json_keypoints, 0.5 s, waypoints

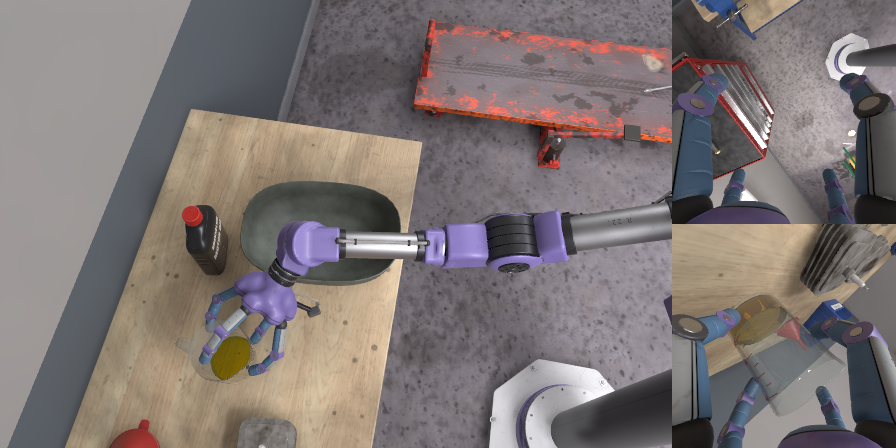R 945 -193 1034, 64 56 -53, 39 36 85, 162, tips 0 -91 179, 64 -2 180, 1 90 179, -63 -2 180. L 433 662 1404, 0 0 -100, 0 -100 0, 195, tips 0 110 179, 110 0 179, 0 -110 179, -110 0 179. Camera 707 98 2187, 0 -42 -91, -99 10 -5
{"right": {"points": [868.1, -259.7, 1097.1, 910.2, -225.6, 956.7, 980.1, -160.2, 1111.0], "thumb": [0.0, -91.4, 178.6], "index": [64.0, -1.7, 180.3], "middle": [0.5, 89.8, 179.4], "ring": [-62.9, -2.2, 180.1]}, "left": {"points": [432.6, 662.0, 1524.1, 432.6, 554.2, 1404.1, 432.6, 769.6, 1404.1], "thumb": [0.0, 109.8, 178.8], "index": [109.9, 0.0, 178.8], "middle": [0.0, -109.9, 178.8], "ring": [-109.9, 0.0, 178.8]}}

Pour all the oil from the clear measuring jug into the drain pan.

{"right": {"points": [845.2, -256.6, 1206.6, 895.1, -238.5, 1065.8, 966.2, -167.7, 1217.2], "thumb": [0.0, -91.0, 178.6], "index": [50.3, -0.7, 178.2], "middle": [0.5, 90.2, 179.4], "ring": [-49.6, -0.6, 178.2]}, "left": {"points": [432.3, 662.2, 1524.1, 432.3, 554.5, 1404.1, 432.3, 769.9, 1404.1]}}
